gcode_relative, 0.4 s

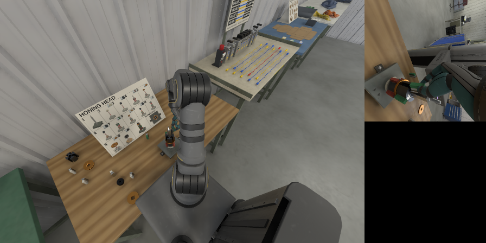R 307 -155 171, 12 51 -85, -99 0 -14, 0, tips 13 31 104, 14 49 105, 6 37 54. Base. Camera -8 105 762, 42 -43 -80, -72 -70 0

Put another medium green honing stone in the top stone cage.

G91 G1 X-0.2 Y1.0 Z-5.8 A-0.7 B0.7 C0.2 S0.1
